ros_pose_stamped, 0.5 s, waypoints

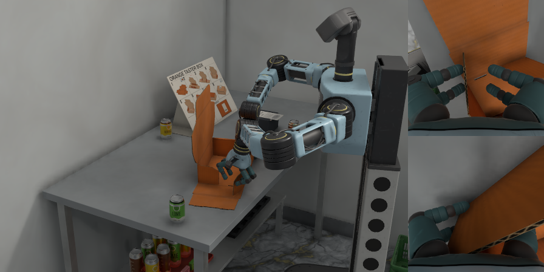R 383 -119 -1, 0 -1 -100, 67 74 -1, 6, tips 19 -16 107, 19 6 107, -19 10 108, -19 -17 108. L 405 163 43, 21 -9 -97, 91 -34 23, 34, tips 19 25 110, 19 -25 109, -19 -25 110, -19 25 109. Base. Camera 163 1829 922, 19 -90 -38, -98 -20 0
right_pose: {position: {x: 0.3829, y: -0.1188, z: -0.0005}, orientation: {x: 0.358, y: 0.934, z: -0.006, w: 0.003}}
right_gripper: {position: 0.0063}
right_thumb: {thumb_x: 0.0188, thumb_y: -0.0163, thumb_z: 0.1070}
right_index: {index_x: 0.0186, index_y: 0.0062, index_z: 0.1066}
right_middle: {middle_x: -0.0186, middle_y: 0.0096, middle_z: 0.1075}
right_ring: {ring_x: -0.0186, ring_y: -0.0175, ring_z: 0.1078}
left_pose: {position: {x: 0.4054, y: 0.1634, z: 0.0433}, orientation: {x: 0.817, y: 0.565, z: 0.063, w: 0.097}}
left_gripper: {position: 0.0337}
left_thumb: {thumb_x: 0.0187, thumb_y: 0.0248, thumb_z: 0.1099}
left_index: {index_x: 0.0186, index_y: -0.0251, index_z: 0.1094}
left_middle: {middle_x: -0.0186, middle_y: -0.0253, middle_z: 0.1099}
left_ring: {ring_x: -0.0186, ring_y: 0.0251, ring_z: 0.1094}
base: {forward: 0.0000, left: 0.0000, turn_left: 0.000}

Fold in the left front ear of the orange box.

right_pose: {position: {x: 0.3825, y: -0.1196, z: -0.0071}, orientation: {x: 0.352, y: 0.936, z: -0.007, w: -0.003}}
right_gripper: {position: 0.0000}
right_thumb: {thumb_x: 0.0189, thumb_y: -0.0121, thumb_z: 0.1043}
right_index: {index_x: 0.0186, index_y: -0.0023, index_z: 0.1004}
right_middle: {middle_x: -0.0186, middle_y: 0.0007, middle_z: 0.1003}
right_ring: {ring_x: -0.0186, ring_y: -0.0072, ring_z: 0.1005}
left_pose: {position: {x: 0.4352, y: 0.1219, z: 0.0404}, orientation: {x: 0.943, y: 0.224, z: 0.053, w: 0.241}}
left_gripper: {position: 0.0329}
left_thumb: {thumb_x: 0.0187, thumb_y: 0.0253, thumb_z: 0.1094}
left_index: {index_x: 0.0186, index_y: -0.0246, index_z: 0.1089}
left_middle: {middle_x: -0.0186, middle_y: -0.0251, middle_z: 0.1098}
left_ring: {ring_x: -0.0186, ring_y: 0.0260, ring_z: 0.1093}
base: {forward: -0.0001, left: 0.0002, turn_left: 0.000}
